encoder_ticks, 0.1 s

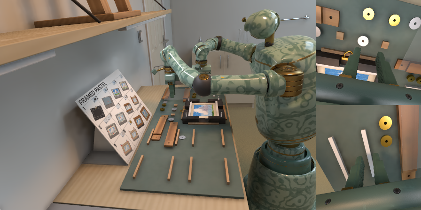R joints 119 47 -93 122 -115 109 -51, 451 -177 71, 1 2 -100, 100 2 1, 18. L joints 104 8 -69 68 136 -141 -68, 596 41 101, -1 0 -100, -1 -100 0, 30. Torso joints 192. Base. Camera 414 1149 531, 22 -89 -40, -98 -19 -10
3398,2583,988,3433,745,3289,1463,18,3233,2137,1265,2818,3591,445,1276,30,192,0,0,2048

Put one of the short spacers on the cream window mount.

3357,2597,971,3449,709,3251,1491,18,3233,2138,1265,2819,3591,445,1276,30,192,0,0,2048
